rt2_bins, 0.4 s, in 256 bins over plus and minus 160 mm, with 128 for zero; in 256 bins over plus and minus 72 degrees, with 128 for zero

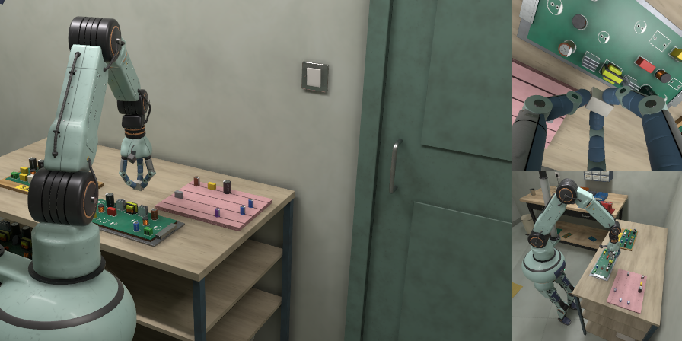R 454 177 112, 1 0 -100, 0 100 0, 17, tips 0 -17 145, 15 8 146, -15 8 146. Base. Camera -924 -955 918, 81 43 -40, 47 -88 1

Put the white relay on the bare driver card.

0 64 164 119 129 128 128 251 128 128 128 128 128 128 128 128 128 128 128 128
